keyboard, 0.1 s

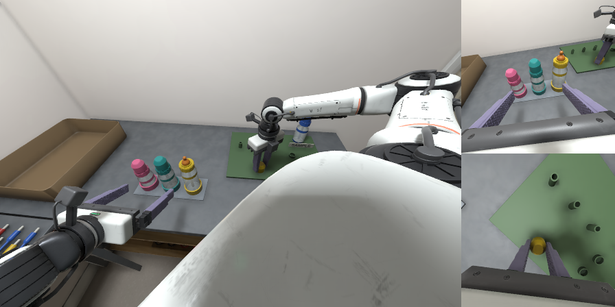R 124 493 411, 0 100 1, 84 0 54, 39. L -240 390 230, 10 57 81, 99 0 -12, 128. Base. Head -47 45. Camera 525, 0 71 70, 100 0 0

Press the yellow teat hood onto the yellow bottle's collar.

R> r8 x9
